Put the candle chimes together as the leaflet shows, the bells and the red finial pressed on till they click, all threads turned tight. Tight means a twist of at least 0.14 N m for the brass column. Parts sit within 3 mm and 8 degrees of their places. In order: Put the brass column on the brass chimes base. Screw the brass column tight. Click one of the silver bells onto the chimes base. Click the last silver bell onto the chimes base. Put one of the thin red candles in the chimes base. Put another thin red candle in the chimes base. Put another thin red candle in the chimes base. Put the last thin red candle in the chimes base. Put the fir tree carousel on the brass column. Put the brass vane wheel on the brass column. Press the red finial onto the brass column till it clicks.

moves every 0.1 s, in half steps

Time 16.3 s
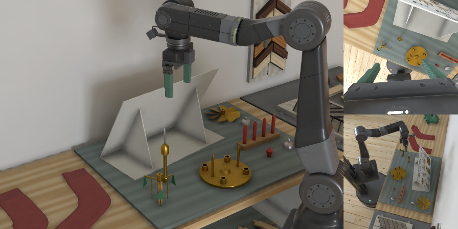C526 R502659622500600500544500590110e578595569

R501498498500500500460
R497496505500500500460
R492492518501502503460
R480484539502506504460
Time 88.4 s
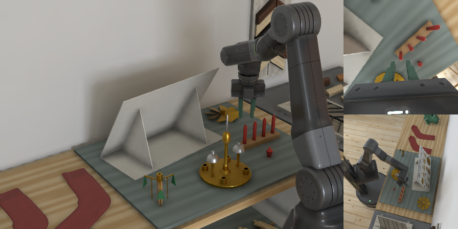C526 R561712680500600499600500495027e578604603

hold
hold
R501498498
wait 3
R500498496
hold
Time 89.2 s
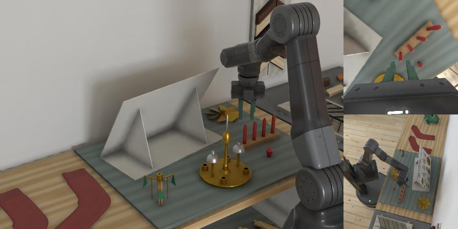C526 R561712680500600500600500494027e578604604

hold
hold
R499508497
R499520497
R499538497
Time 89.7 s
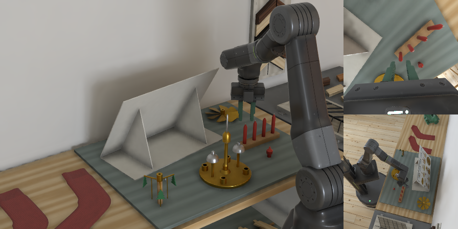C526 R561715680500600500600500494027e578605605

R499548497
R499542497
R501528498
R501510498
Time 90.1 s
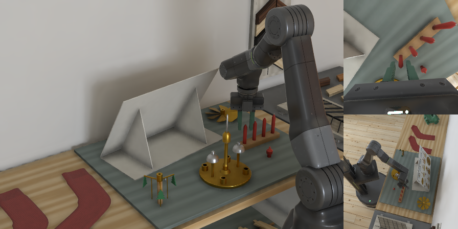C526 R561723680500600500600500495027e576607609

hold
hold
R499500497500500500472
hold
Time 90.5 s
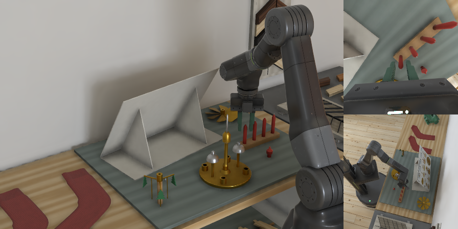C526 R561724680500600500600500494027e576608609

R501498498
hold
hold
hold
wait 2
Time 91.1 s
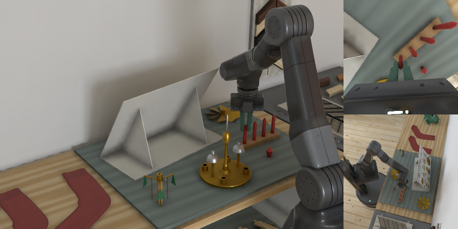C526 R561724680500600500600500494011e576608609

R499484497
R499460497
R503438488502498501500
R507428467499494502500
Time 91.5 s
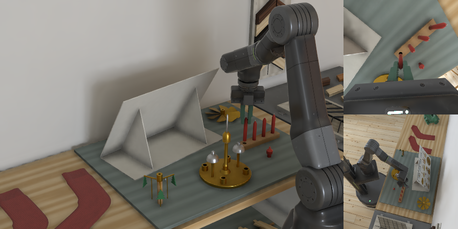C526 R561715679500600500600500496011e577605605

R509426445499490502500
R507430425500488500500
R500436412500484500500
R494442404498482499500
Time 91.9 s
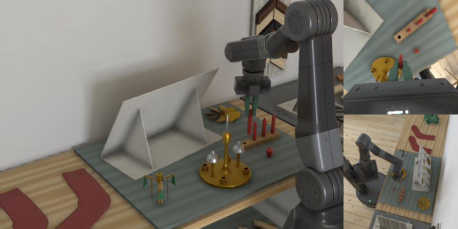C526 R562700663499600500600501506011e584598587

R486450401498480499500
R477458401500478500500
R465468401500476500500
R455476402498476499500
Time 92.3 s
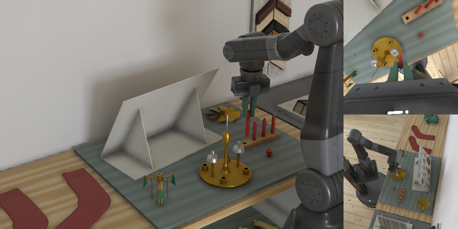C526 R556692642500600501598500522011e592594568

R446490406497478501500
R439506411497478501500
R434530422499480502500
R435554437499482502500
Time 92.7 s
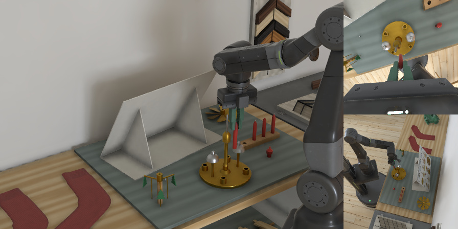C526 R544695624500600500593500537011e596593561

R446574454499484502500
R463588472498486499500
R480580486500490500500
R491558495
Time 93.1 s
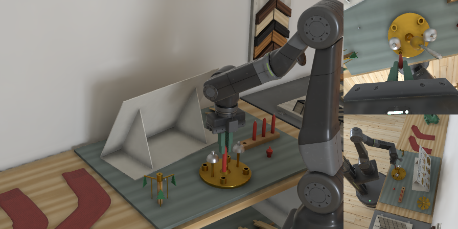C526 R537712619501600500589500545011e587594567

R499532497
R501512498
R500502500
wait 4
R500500500
hold
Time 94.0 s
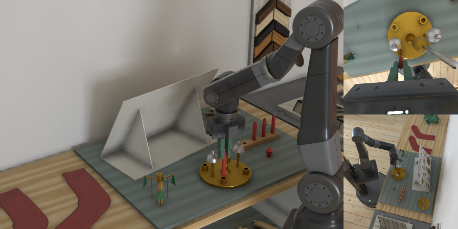C526 R537714619500600500589500545011e584594569

hold
R502500501
hold
hold
R500502500
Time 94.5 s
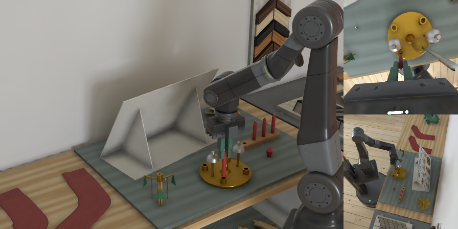C526 R537715619500600500589500545011e584594569

R499504502
R500508500
R500510500
R500510500
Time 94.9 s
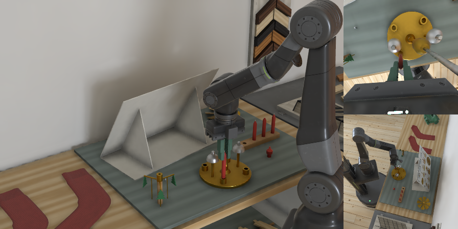C526 R537716620500600500589500545011e583595570

R500510500
R501510498
R501510498
R500510500
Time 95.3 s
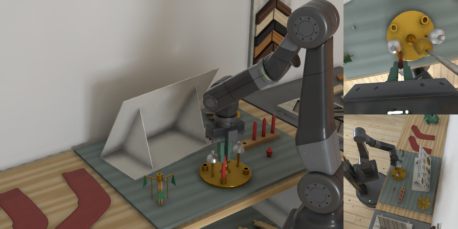C526 R537718619500600500589500545011e581595571

R502510501
R503510499
R501510498
R500506500500500500500
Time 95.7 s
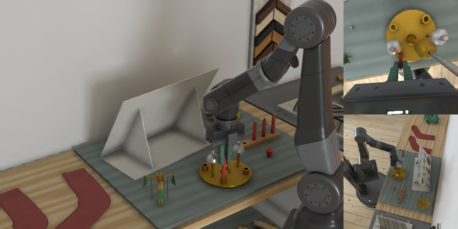C526 R537721620500600500589500545011e580595572

hold
hold
hold
R500500500
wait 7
R500500500500500500516
hold
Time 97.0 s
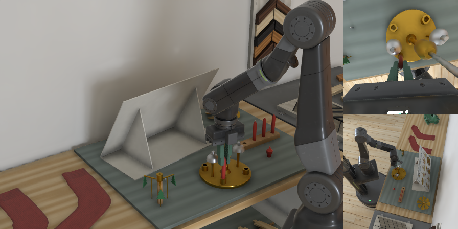C526 R537721620500600499589500545011e580595572

hold
hold
hold
hold
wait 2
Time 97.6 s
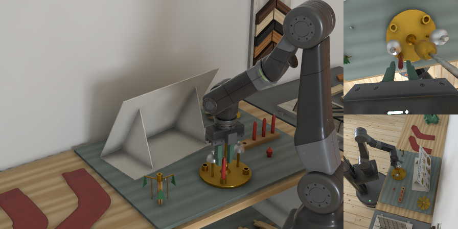C526 R537721620500600499589500545027e580595572

hold
hold
R501492498
R501468498
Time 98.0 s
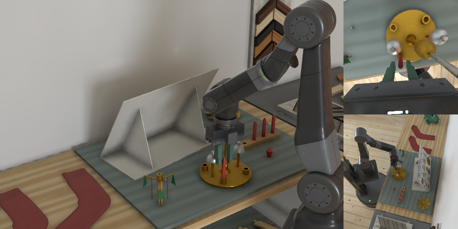C526 R537720620500600499589500545027e580595572

R503442499
R510418503
R521408512
R539408528
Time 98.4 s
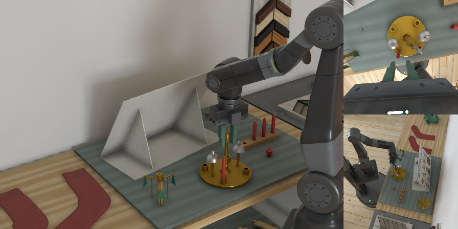C526 R540702621500600500589500545027e591593565

R557420545
R569438564
R573458577
R571480588
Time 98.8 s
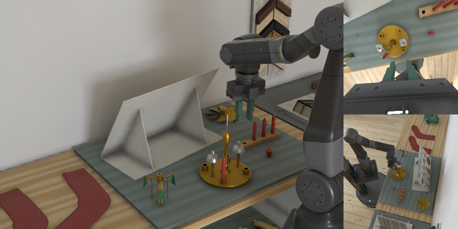C526 R554690636499600499589501545027e596593562

R565496596
R557508601
R551518604
R542528606
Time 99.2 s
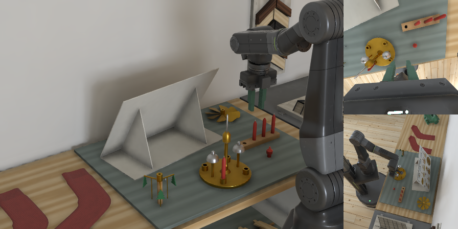C526 R566692657499600499589501545027e590594574

R534536608
R524546606
R515554601
R508562590
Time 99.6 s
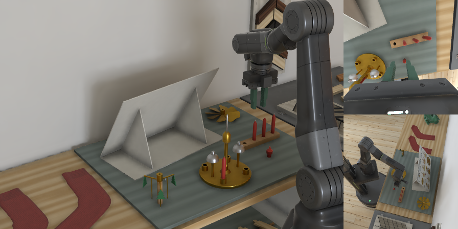C526 R570702679500600499589501545027e584600595

R503564571
R499554541
R499540513
R500520500
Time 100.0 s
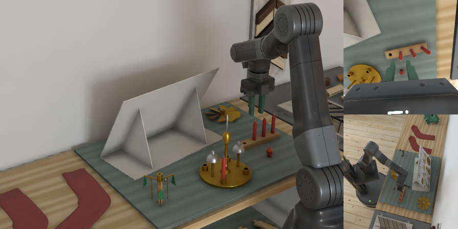C526 R570712687500600499589500545027e581606608

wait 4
R499500497
hold
R500498496
hold
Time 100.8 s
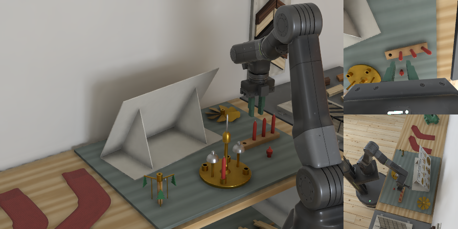C526 R570712686500600499589500545027e581606608

hold
R501500498
R499510497
R499522497
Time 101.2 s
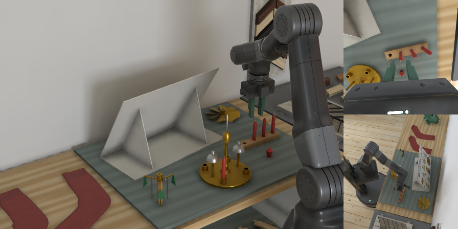C526 R570714686500600499589500545027e581606608

R499538497
R501548498502498501500
R501542498
R501528498
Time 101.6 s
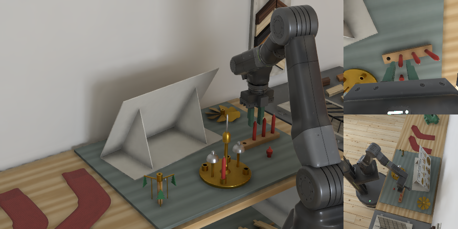C526 R570723687500600500589500546027e580608612

R499514497
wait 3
R501498498500500500472
hold
hold
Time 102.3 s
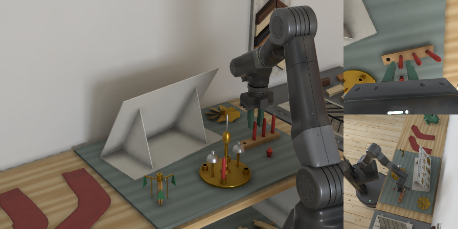C526 R570724687500600500589500545027e579609613

hold
hold
hold
R499484497
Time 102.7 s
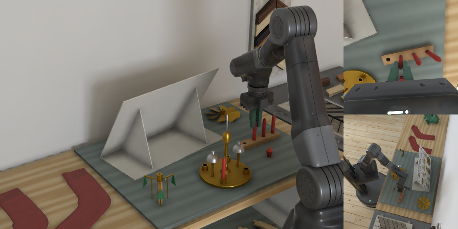C526 R570724687500600500589500545011e579609613

R499460497
R493440492
R481434477500496500500
R461440459500490500500
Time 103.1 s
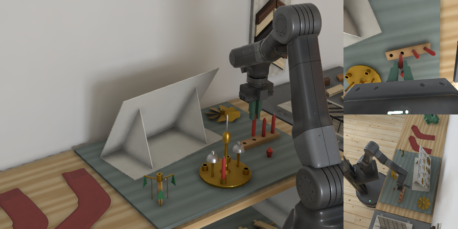C526 R568713685500600500589500546011e580605607

R445452440500488500500
R433464428500486500500
R429472424500482500500
R429480424499480502500
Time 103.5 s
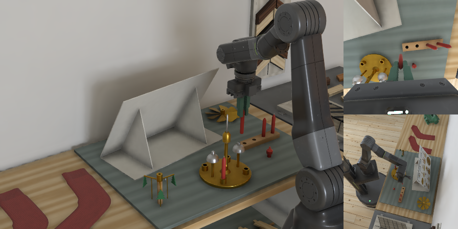C526 R555705671500600501583500556011e579600594

R429486424499480502500
R426492424498480499500
R425498422498480499500
R427506423499482502500
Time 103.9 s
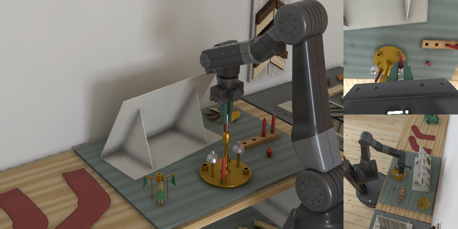C526 R539703655501600500574499568011e577598584

R429514424499484502500
R435524432499486502500
R448540446499490502500
R467544465499494502500
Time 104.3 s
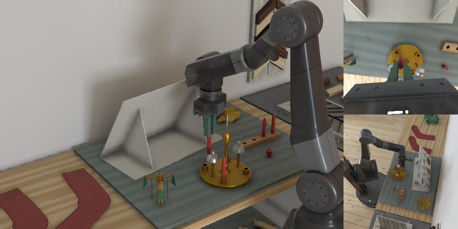C526 R526709641500600500567500575011e573598581

R485540482500496500500
R496526495
hold
hold
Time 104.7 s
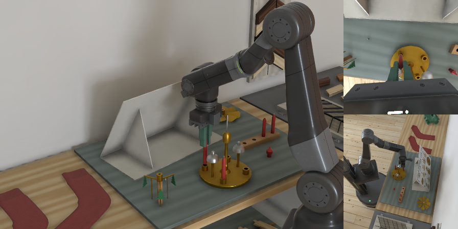C526 R523715639500600500565500576011e570599582

hold
hold
hold
R503498499
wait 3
R500502500
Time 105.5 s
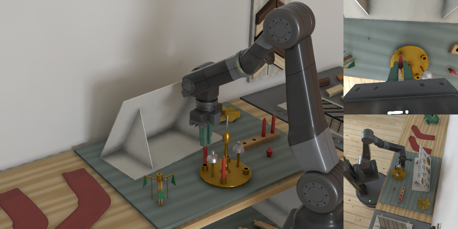C526 R524715639500600500565500576011e570599582

R500504500
R500506500
R501508498
R501510498
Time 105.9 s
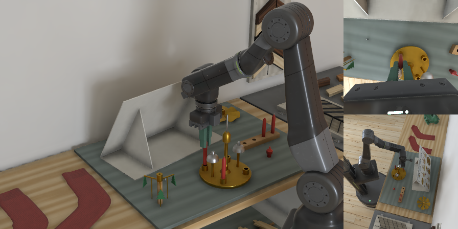C526 R524716639500600500565500576011e569600583

R501510498
R501510498
R501510498
R501510498
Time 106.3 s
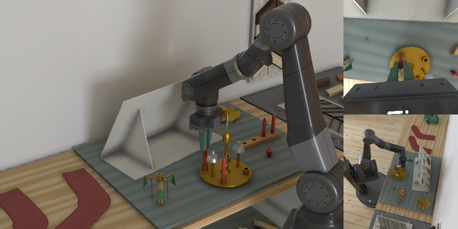C526 R524719639500600500565500576011e568600584

R501510498
R501510498
R503508499
R503506499
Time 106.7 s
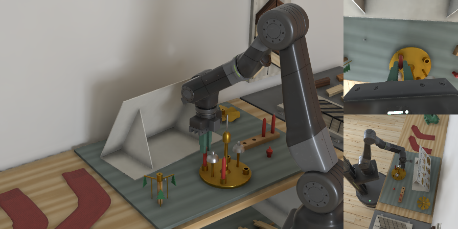C526 R524721639500600500565500576011e567601585

hold
hold
R501498498
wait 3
R500500500500500500517
hold
hold
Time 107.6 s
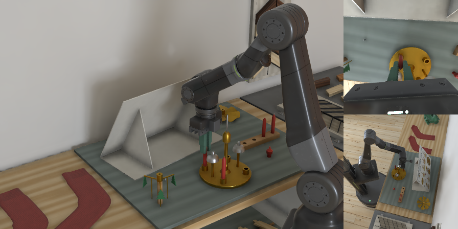C526 R524721639500600500565500576011e567601585

hold
hold
hold
R501488498
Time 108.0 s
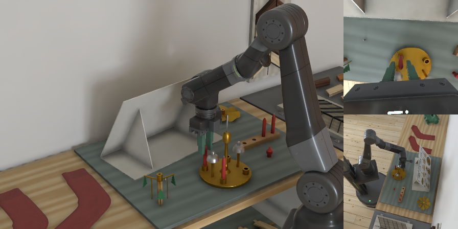C526 R524721639500600500565500576028e566601585

R501462498
R506438501500502500500
R516422512500510500500
R532420528500518500500
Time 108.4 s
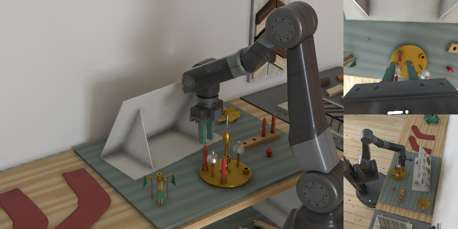C526 R525710640500600500568500574028e572598581

R551430548500524500500
R566446562500528500500
R575464569500532500500
R576476572500536500500
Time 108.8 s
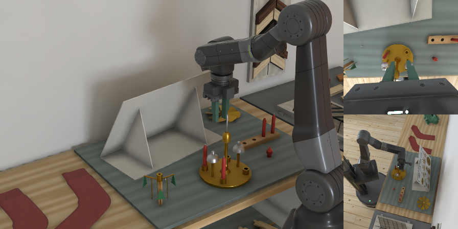C526 R538698652500600500581501559028e579597581

R574488571500538500500
R574496568501538498500
R572500567501538498500
R572504567501536498500
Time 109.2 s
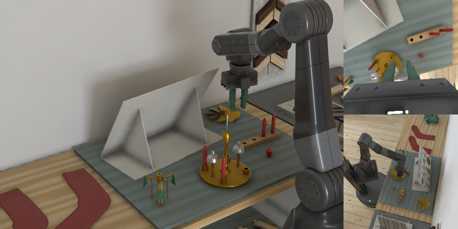C526 R553696668499600499594501534028e581598589

R574512568501536498500
R577518570501536498500
R576526572500532500500
R574536568502528501500
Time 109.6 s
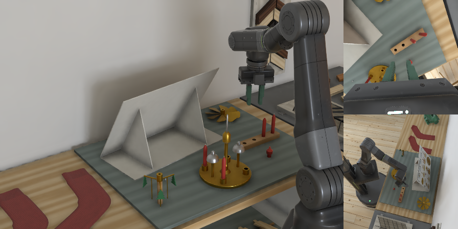C526 R569700683499600499600501508028e583602601

R563546558503524499500
R548550542501518498500
R525544521501510498500
R508530507
